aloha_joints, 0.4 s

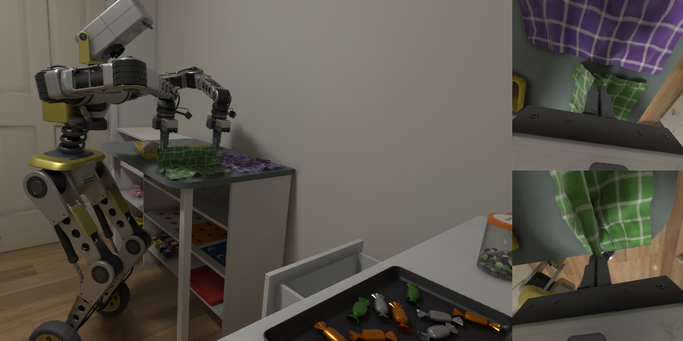R joints 101 15 -100 113 102 -75 46, 306 16 897, -9 7 -99, 76 -64 -11, 2. L joints 107 37 -115 93 105 -82 101, 459 194 894, -9 8 -99, 76 -64 -12, 3. Torso joints 349. Base. Camera 848 -1217 1142, -14 96 -23, 98 16 7
[1.873, 0.641, -2.004, 1.629, 1.831, -1.434, 1.765, 0.02, 1.755, 0.269, -1.742, 1.981, 1.773, -1.310, 0.803, 0.02, 0.349, 0.000, 0.000, 0.000]

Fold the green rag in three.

[1.833, 0.522, -1.987, 1.468, 1.864, -1.477, 1.724, 0.04, 1.738, 0.356, -1.750, 1.946, 1.803, -1.306, 0.674, 0.00, 0.349, 0.000, 0.000, 0.000]
